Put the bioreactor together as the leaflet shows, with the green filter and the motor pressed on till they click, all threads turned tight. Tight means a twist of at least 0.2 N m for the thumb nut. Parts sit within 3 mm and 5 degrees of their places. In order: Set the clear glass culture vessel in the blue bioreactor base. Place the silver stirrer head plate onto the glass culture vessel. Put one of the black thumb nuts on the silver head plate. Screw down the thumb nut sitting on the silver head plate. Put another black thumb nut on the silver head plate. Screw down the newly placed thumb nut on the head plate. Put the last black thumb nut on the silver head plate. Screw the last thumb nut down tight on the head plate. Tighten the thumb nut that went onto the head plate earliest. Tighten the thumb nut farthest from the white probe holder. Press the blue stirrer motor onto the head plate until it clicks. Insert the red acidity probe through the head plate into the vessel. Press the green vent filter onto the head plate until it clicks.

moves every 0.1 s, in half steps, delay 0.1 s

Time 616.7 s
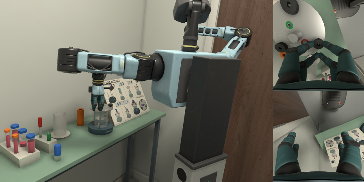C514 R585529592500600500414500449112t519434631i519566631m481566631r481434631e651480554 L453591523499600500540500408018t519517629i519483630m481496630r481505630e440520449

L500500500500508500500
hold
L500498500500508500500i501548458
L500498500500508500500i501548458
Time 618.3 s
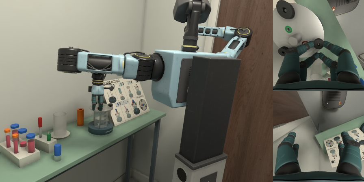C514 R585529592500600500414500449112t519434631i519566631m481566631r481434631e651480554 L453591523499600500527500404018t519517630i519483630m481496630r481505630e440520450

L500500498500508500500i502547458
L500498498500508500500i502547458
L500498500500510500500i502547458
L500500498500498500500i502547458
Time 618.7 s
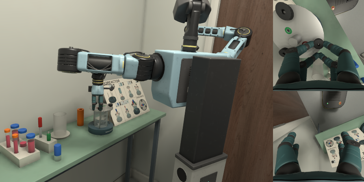C514 R585529592500600500414500449112t519434631i519566631m481566631r481434631e651480554 L453591524499600500523500403018t519517630i519483630m481496630r481505630e440520450

Li502547458
Li502547458
Li502547458
Li502547458
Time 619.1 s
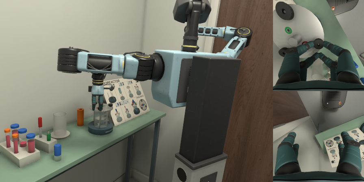C514 R585529592500600500414500449112t519434631i519566631m481566631r481434631e652480554 L453591524500600500525500403017t519517630i519483630m481496630r481505630e439520450

L500500498500504500500i502547458
L500500500500510500500i502547458
L500500500500514500500i502547458
L500498500500518500500i502547458
L500498500500518500500i502547458
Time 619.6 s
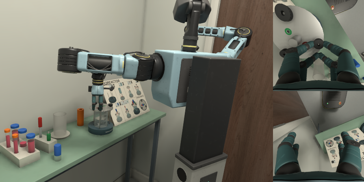C514 R585529592500600500414500449112t519434631i519566631m481566631r481434631e651480554 L453591524500600500520500402018t519517630i519483630m481496630r481505630e439520450

L500500498500496500500i502547458
Li502547458
Li502547458
Li502547458
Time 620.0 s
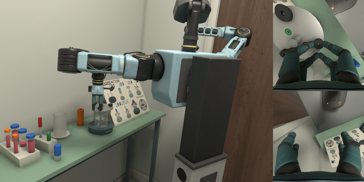C514 R585529592500600500414500449112t519434631i519566631m481566631r481434631e652480554 L453591524500600500520500402018t519517630i519483630m481496630r481505630e439520450

L500500498500502500500i502547458
L500500498500504500500i502547458
L500500500500508500500i502547458
L500500500500514500500i502547458
L500500500500516500500i502547458
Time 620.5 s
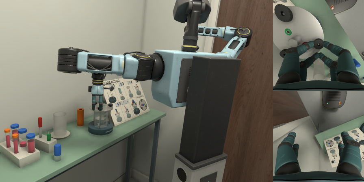C514 R585529592500600500414500449112t519434631i519566631m481566631r481434631e651480554 L453591524500600500519500402018t518517630i519483630m481496630r481505630e439520450

L500500500500518500500i502547458
L500500500500518500500i502547458
L500500498500496500500i502547458
Li502547458
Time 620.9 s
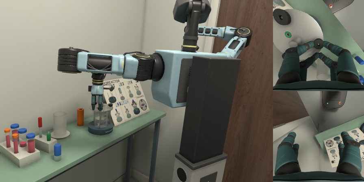C514 R585529592500600500414500449112t519434631i519566631m481566631r481434631e651480554 L453591524500600500510500400018t519517630i519483630m481496630r481505630e439520451

Li502547458
Li502547458
Li502547458
Lt500482492i501530483m500528480r500472480
Lt500499500i500499500m500501500r500501500
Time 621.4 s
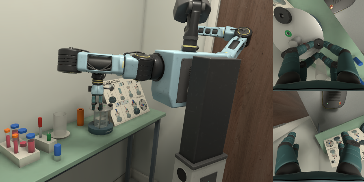C514 R585529592500600500414500449112t519434631i519566631m481566631r481434631e651480554 L453591524500600500515500401018t519517630i519483630m481496630r481505630e439520450

Lt500502500i500498500m500498500r500502500
Lt500503500i500496500m500496500r500503500
Lt500507500i500493500m500487499r500511499
Lt500509501i500492501m500483500r500514500
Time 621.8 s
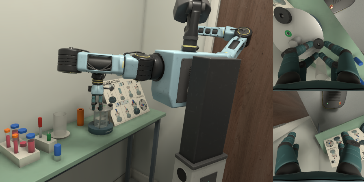C514 R585529592500600500414500449112t519434631i519566631m481566631r481434631e651480554 L453591524500600500514500401024t519520630i519480630m481494631r481509631e439520450

Lt500505501i500496501m500483500r500512500
Lt500498500i500501500m500486500r500507500
Lt500496500i500503500m500490500
Lm500498500r500502500
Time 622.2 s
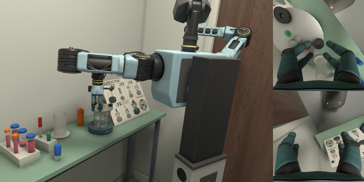C514 R585529592500600500414500449112t519434631i519566631m481566631r481434631e651480554 L453591524500600500514500401036t519527631i519474631m481476631r481522631e439520450

Lm500502500
Lm500504500
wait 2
L520496501t500501500i500499500m500500501r500501500
L534496503500494500500
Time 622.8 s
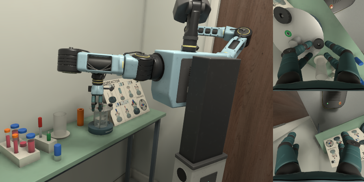C514 R585529592500600500414500449112t519434631i519566631m481566631r481434631e652480554 L453591524500600500514500401030t519524631i519477631m481476631r481523631e439520450

L532496502500464500500
L516498500500432500500
L506498499500410500500
L500498498500404500500
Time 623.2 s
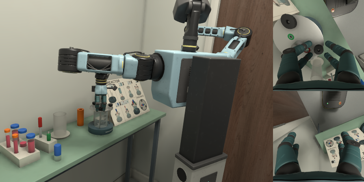C514 R585529592500600500414500449112t519434631i519566631m481566631r481434631e651480554 L458591525500600500533500406032t519524631i519476631m481476632r481524631e439520452

L500500498502402500500e502496502
L499500496502406500500i500498501
L497500490500436500500
L492498481500468500500
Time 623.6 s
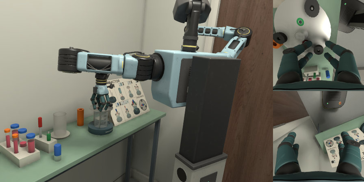C514 R585529592500600500414500449112t519434631i519566631m481566631r481434631e651480554 L458591525500600500581500441032t519524631i519476631m481476632r481524631e439520452

L491498479
L492500481
L494500487
L495500491
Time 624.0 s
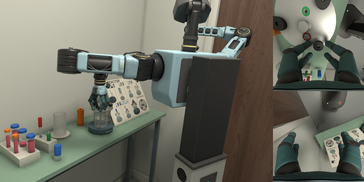C514 R585529592500600500414500449112t519434631i519566631m481566631r481434631e652480554 L456591522500600500588500453033t519524631i519475631m481476632r481524631e440520448

L499500494
L501500496
hold
hold
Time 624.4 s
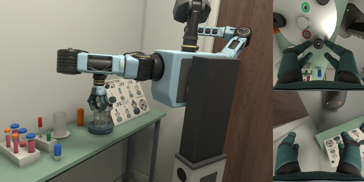C514 R585529592500600500414500449112t519434631i519566631m481566631r481434631e651480554 L455591521500600500588500453033t519524631i519475631m481476632r481524631e440521447

hold
Lt500496500i500505499m500506499r500496500
Li500505499
Lt500496500i500505500m500506500r500496500
Lt500496500i500504500m500505500r500496500
Lt500496500i500504500m500505500r500496500
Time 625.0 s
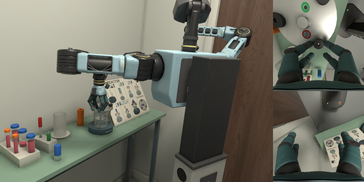C514 R585529592500600500414500449112t519434631i519566631m481566631r481434631e652480554 L455591521500600500588500453025t519521631i519479631m481481631r481521631e440521447

Lt500501500i500499500m500505500r500496500
Li500499500m500505500r500496500
Lm500505500r500496500
Lm500505500r500496500
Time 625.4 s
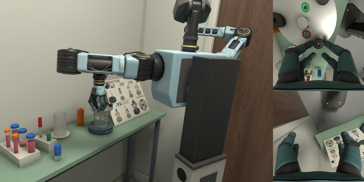C514 R585529592500600500414500449112t519434631i519566631m481566631r481434631e652480554 L456591521500600500588500453025t519521631i519479631m481486631r481516631e440521447

Lm500505500r500496500
Lm500505500r500496500
Lm500505500r500496500
Lr500496500
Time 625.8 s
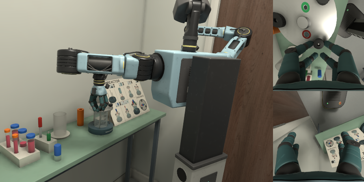C514 R585529592500600500414500449112t519434631i519566631m481566631r481434631e652480554 L455591521500600500588500453025t519521631i519479631m481492631r481512631e440521447

Lr500496500
Lr500495500
Li500501500r500497500
Lt500485495i500523491m500522487r500479488
Lt500496500i500505500m500502499r500496499
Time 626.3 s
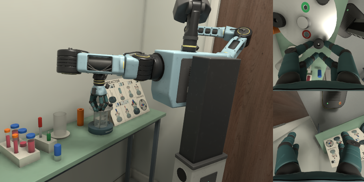C514 R585529592500600500414500449112t519434631i519566631m481566631r481434631e652480554 L455591521500600500588500453025t519521631i519479631m481494632r481508632e440521447

Lt500494498i500511496m500512494r500488494
Lt500479491i500532483m500531478r500469479
Lt500467480i500547464m500544457r500456458
Lt500465478i500549459m500545451r500454452
Lm500545451
hold
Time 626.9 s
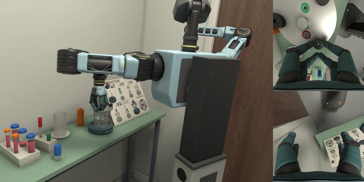C514 R585529592500600500414500449112t519434631i519566631m481566631r481434631e652480554 L456591521500600500588500453018t519517629i519483631m481496631r481505630e440521447

Lt499468481i500547462m500544455r500456456
Lt499473485i500542470m500540464r500460465
Lt499471483i500544467m500542460r500458461
Lt499468480i500547461m500544454r500456455
Lt500466479i500549458m500545451r500455452
L499498496500506500500
L498498498500512500500
L498498498500516500500t499467479
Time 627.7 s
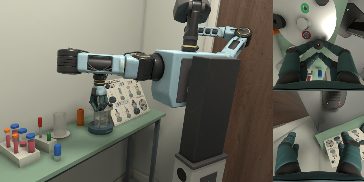C514 R585529592500600500414500449112t519434631i519566631m481566631r481434631e652480554 L456591521500600500587500451018t520517629i519483631m481496631r481505630e440521447

L498498498500516498500
L498498498500516498500
L498498500500516500500t500468481i500547462m500544455r500456456
L498498500500518500500t500469482i500546463m500543456r500457457
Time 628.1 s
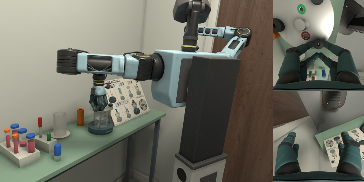C514 R585529592500600500414500449112t519434631i519566631m481566631r481434631e652480554 L455591521500600500582500443018t519517629i519483631m481496631r481505630e440521447

L498498500500518500500t500467479i500548458m500545451r500455452
L498498500500518500500
L500498500500516500500
L500498500500518500500
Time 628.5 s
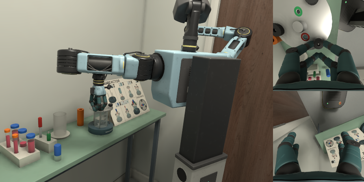C514 R585529592500600500414500449112t519434631i519566631m481566631r481434631e652480554 L455591521500600500575500434017t520517629i519483630m481496631r481505630e440521448

L500498500500516500500
L500498500500514500500
L500498500500510498500
L500498500500508498500
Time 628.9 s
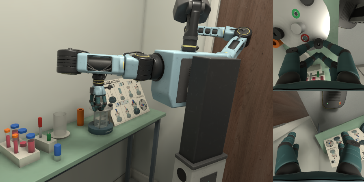C514 R585529592500600500414500449112t519434631i519566631m481566631r481434631e652480554 L454591521500600500570500428017t521517629i519483630m481496631r481505630e440521448

L502498498500498500500
hold
hold
hold
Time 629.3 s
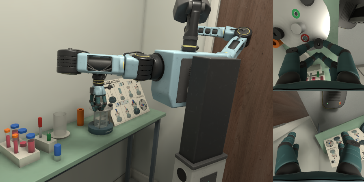C514 R585529592500600500414500449112t519434631i519566631m481566631r481434631e652480554 L454591521500600500570500429017t521517629i519483630m481496631r481505630e440521448

hold
Lt498475487i501539474m500537469r500463470
Lt499492497i500513495m500513493r500487493
Lt500501500i500499500m500499500r500501500
Lt500503500i500497500m500497500r500503500
L500500498t500505500i500495500m500494500r500506500
Lt499509501i500492500m500483500r500515500
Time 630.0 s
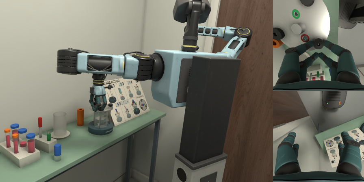C514 R585529592500600500414500449112t519434631i519566631m481566631r481434631e652480554 L454591521500600500570500429023t520519630i519480631m481494631r481508631e440521448

Lt499507501i500494500r500514500
Lt499501501i500499500
Lt499497501r500505500
Li500502500
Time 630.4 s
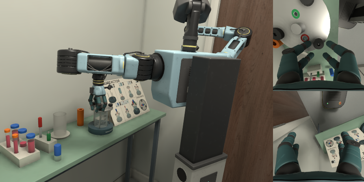C514 R585529592500600500414500449112t519434631i519566631m481566631r481434631e652480554 L454591521500600500570500428036t519527631i519474631m481479631r481521631e440521448

hold
hold
L502496498
L502482498
L502462498t500502500i500499500m500498500r500502500
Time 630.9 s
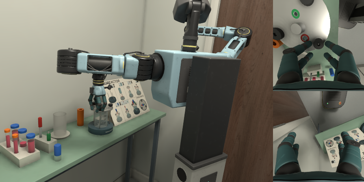C514 R585529592500600500414500449112t519434631i519566631m481566631r481434631e652480554 L454591521500600500570500428031t519524631i519476631m481477631r481523631e440521448

L500438500
L500422500r500502500
L499426508500490500500
L498440516500476500500
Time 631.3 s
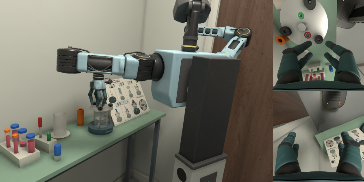C514 R585529592500600500414500449112t519434631i519566631m481566631r481434631e652480554 L454581522500600500570500428034t519525631i519475631m481475631r481525631e440519447

L497460524500448500500
L496474528500422500500
L496486530500400500500e497488534
L496492530500388500500e498486532
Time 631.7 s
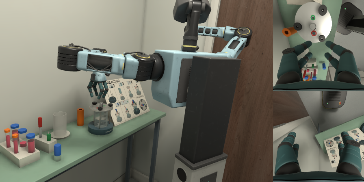C514 R585529592500600500414500449112t519434631i519566631m481566631r481434631e651480554 L454573525500600500587500451034t519526631i519475631m481475631r481525631e440517450

L496496530500382500500e498488530
L496496530500380500500e499492534
L496498530500378500500e500494532
L496498530502378502500e500494528
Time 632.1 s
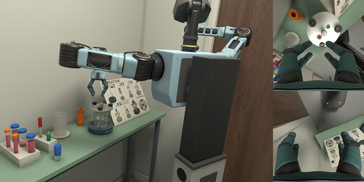C514 R585529592500600500414500449112t519434631i519566631m481566631r481434631e652480554 L453572531500600499598500521034t519526631i519475631m481475631r481525631e439515456

L496500530502378502500e502492533
L496500530502378502500
L496498530502378500500
L496500532502378500500
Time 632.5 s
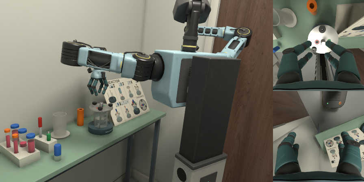C514 R585529592500600500414500449112t519434631i519566631m481566631r481434631e652480554 L452572537500600500556500583034t519526631i519475631m481475631r481525631e439514462

L496502532500378500500
L496504530500382500500
L496510528500392500500e504496529
L497518526502408500500e504496527
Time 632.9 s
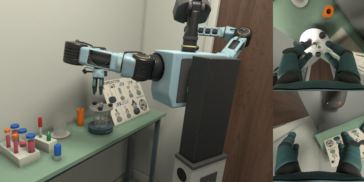C514 R585529592500600500414500449112t519434631i519566631m481566631r481434631e652480554 L450572543500600500482500598034t519526631i519475631m481475631r481525631e440514467

L495530524502436500500
L497544520500462500500
L498560512
L499568504
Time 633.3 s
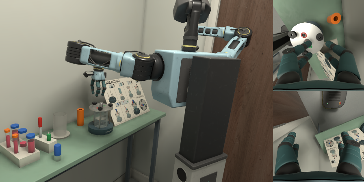C514 R585529592500600500414500449112t519434631i519566631m481566631r481434631e652480554 L450578548500600500441500581034t519526631i519475631m481475631r481525631e441514472

L500560498
L501544496502500502500
L501526496
L502516498
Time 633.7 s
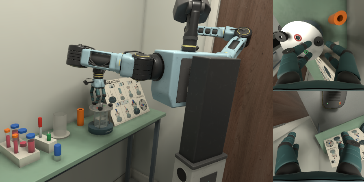C514 R585529592500600500414500449112t519434631i519566631m481566631r481434631e652480554 L449589549500600500439501579034t519526631i519475631m481475631r481525631e441518474

hold
hold
L500500498
hold
hold
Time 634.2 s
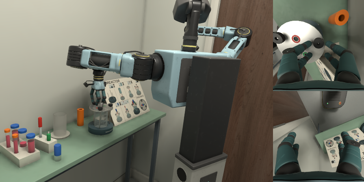C514 R585529592500600500414500449112t519434631i519566631m481566631r481434631e652480554 L449591549500600500439500579034t519526631i519475631m481475631r481525631e441519474

L486498486t500494500i500510501m500506500r500490500
L475496478i500504501r500495500
L477496479t500494500i500505500m500506500r500495500
Lt500494500i500506500m500506500r500494500
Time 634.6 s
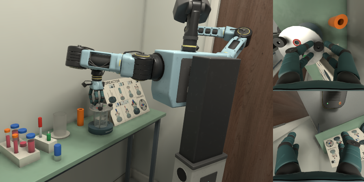C514 R585529592500600500414500449112t519434631i519566631m481566631r481434631e652480554 L447591547500600500439500579024t519520631i519480632m481479631r481520631e440519472

L497498496t500494500m500506500
Lt500494500i500506500m500506500r500495500
Lt500494500i500506500m500506500r500494500
Lt500494500i500506500m500506500r500495500
